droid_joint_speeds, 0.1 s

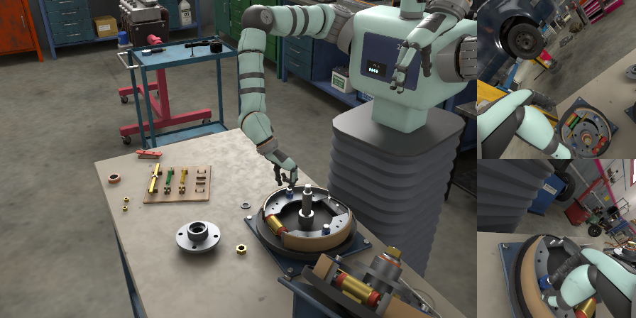R joints 103 31 -138 89 9 34 51, 408 -63 106, -2 -1 -100, -26 96 -1, 10, tips 13 22 104, 13 53 104, 5 37 62. L joints 101 86 -60 108 126 -107 81, 442 282 528, 0 0 -100, -100 0 0, 81, tips 13 10 103, 18 -89 104, 3 -90 105. Torso joints 364. Base. Camera 1151 668 814, -53 -68 -51, -77 63 -3

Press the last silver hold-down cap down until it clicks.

[0.24, 0.21, 0.10, 0.19, 0.01, 0.17, 0.01, 0.84, 0.000, 0.000, 0.000, -0.009, 0.013, 0.000, 0.000, 0.000, 0.000, 0.01, 0.02, 0.01, 0.03, 0.01, 0.00, 0.01, 0.00, 0.000, 0.000, 0.000, 0.000, 0.000, 0.000, 0.000, 0.000, 0.000, 0.000, 0.000, 0.000, 0.00]
